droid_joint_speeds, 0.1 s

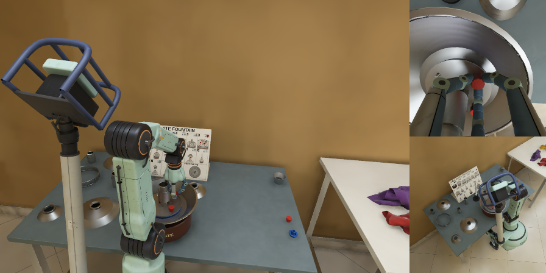R joints 10 -19 132 3 53 104, 278 -47 145, 0 -1 -100, -44 -90 0, 19, tips 0 -18 146, 16 8 146, -15 9 146. Torso joints 58. Base. Camera -599 -237 913, 88 7 -47, 10 -99 4

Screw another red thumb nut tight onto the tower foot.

[0.02, -0.01, 0.00, 0.02, 0.01, -0.01, 0.96, 0.000, -0.061, 0.026, 0.072, 0.048, 0.040, -0.073, 0.050, 0.040, 0.000, 0.000, 0.000, 0.00]
